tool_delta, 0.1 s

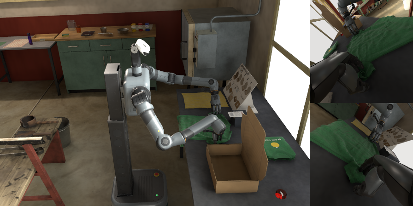R 363 1186 1575, 1 100 2, 24 -2 97, 45, tips 17 16 123, 26 77 124, 6 78 124, -15 78 121. L 423 1188 1971, 0 100 -2, -9 2 100, 45, tips 17 -16 124, 26 -77 125, 6 -77 125, -15 -78 121. Base. Camera 1210, -2 48 87, 100 4 0

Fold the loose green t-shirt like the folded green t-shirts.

R501500503500500500501t500499500i500500500m500500500r500500500 L500500502500500500501t500500500i500499500m500500500r500500500 B500500500
